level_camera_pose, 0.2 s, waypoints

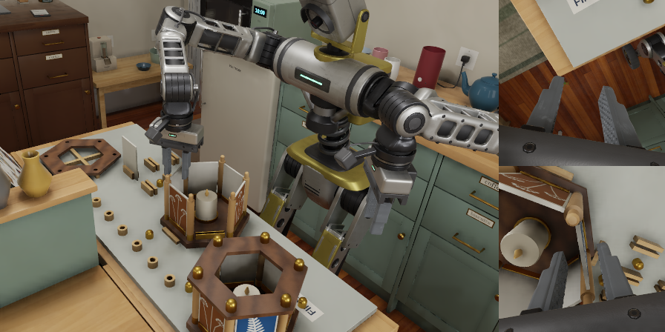R -119 598 930, 0 100 0, -97 0 24, 32. L 265 504 672, 0 100 0, -2 0 100, 38. Base. Camera 735, 4 52 85, 100 -8 0
R470649482500600500403500524032 L566626418500600500498500600038 B500500500

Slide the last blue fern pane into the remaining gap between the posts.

R467639486500600500400500503032
